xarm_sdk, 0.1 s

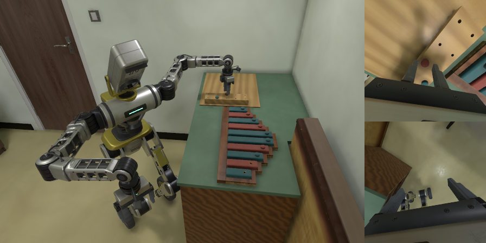R 502 -229 899, 0 0 -100, 0 -100 0, 110. L 77 663 854, 0 0 -100, 92 -40 0, 37. Base. Camera 1030 -365 1652, -66 45 -60, 61 79 -7
right.set_servo_cartesian([502.2, -229.1, 898.7, 180.0, 0.0, 0.0])
right.set_gripper_position(850)
left.set_servo_cartesian([77.1, 663.1, 854.5, 179.9, -0.2, 66.6])
left.set_gripper_position(283)
base.move(0.0, 0.0, 0.0)

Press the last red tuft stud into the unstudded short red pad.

left.set_servo_cartesian([77.0, 663.1, 845.5, 179.9, -0.2, 66.6])
base.move(-0.3, 0.0, 0.0)
